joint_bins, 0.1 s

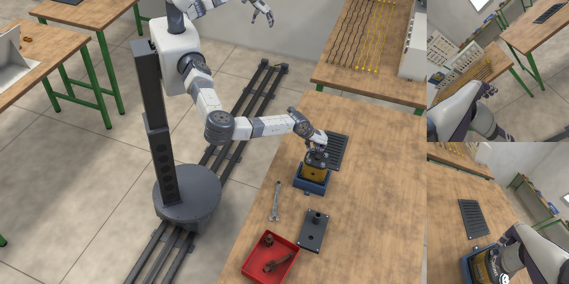R joints 57 97 -70 100 85 -40 11, 473 -554 183, 0 0 -100, 100 -5 0, 4, tips 13 33 124, 15 60 126, 7 45 63, -10 43 56, -22 42 51. L joints 60 53 -41 65 87 -75 -40, 646 425 217, 0 0 -100, -76 65 0, 96, tips 15 10 123, 21 -103 125, 4 -104 126, -13 -104 122, -29 -103 103. Torso joints 816. Base. Camera -217 -1457 1372, 19 66 -73, 95 -30 -3

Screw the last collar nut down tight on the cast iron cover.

127 126 130 136 100 112 175 0 128 128 128 128 128 128 128 128 128 128 128 128 128 128 128 128 128 128 128 128 128 128 255 128 128 128 128 128 128 128 128 128 128 128 128 128 128 128 128 128 128 128
